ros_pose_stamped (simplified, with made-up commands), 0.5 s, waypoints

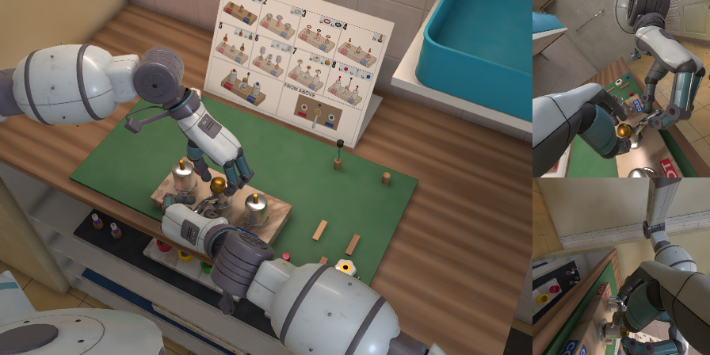R 524 283 109, 56 53 -64, -54 82 20, 22, tips 22 37 153, 30 79 154, 6 80 154. L 600 314 116, -1 0 -100, -40 92 1, 36, tips 21 -29 153, 34 -86 155, 9 -86 154. Base. Camera 237 -276 1043, 38 46 -80, 76 -65 -1
right_pose: {position: {x: 0.5239, y: 0.2835, z: 0.1086}, orientation: {x: -0.222, y: 0.879, z: 0.207, w: 0.368}}
right_gripper: {position: 0.0219}
right_thumb: {thumb_x: 0.0215, thumb_y: 0.0369, thumb_z: 0.1532}
right_index: {index_x: 0.0301, index_y: 0.0788, index_z: 0.1543}
right_middle: {middle_x: 0.0060, middle_y: 0.0796, middle_z: 0.1543}
left_pose: {position: {x: 0.6004, y: 0.3144, z: 0.1159}, orientation: {x: 0.202, y: -0.979, z: -0.002, w: 0.005}}
left_gripper: {position: 0.0365}
left_thumb: {thumb_x: 0.0214, thumb_y: -0.0294, thumb_z: 0.1531}
left_index: {index_x: 0.0337, index_y: -0.0861, index_z: 0.1546}
left_middle: {middle_x: 0.0092, middle_y: -0.0865, middle_z: 0.1544}
base: {forward: 0.0000, left: 0.0000, turn_left: 0.000}

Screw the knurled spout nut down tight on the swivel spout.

right_pose: {position: {x: 0.5242, y: 0.2834, z: 0.1084}, orientation: {x: -0.222, y: 0.879, z: 0.206, w: 0.368}}
right_gripper: {position: 0.0214}
right_thumb: {thumb_x: 0.0217, thumb_y: 0.0371, thumb_z: 0.1531}
right_index: {index_x: 0.0300, index_y: 0.0784, index_z: 0.1541}
right_middle: {middle_x: 0.0060, middle_y: 0.0792, middle_z: 0.1544}
left_pose: {position: {x: 0.5999, y: 0.3154, z: 0.1155}, orientation: {x: 0.564, y: -0.826, z: 0.004, w: 0.000}}
left_thumb: {thumb_x: 0.0216, thumb_y: -0.0290, thumb_z: 0.1534}
left_index: {index_x: 0.0337, index_y: -0.0863, index_z: 0.1546}
left_middle: {middle_x: 0.0087, middle_y: -0.0860, middle_z: 0.1535}
base: {forward: -0.0001, left: -0.0001, turn_left: 0.000}
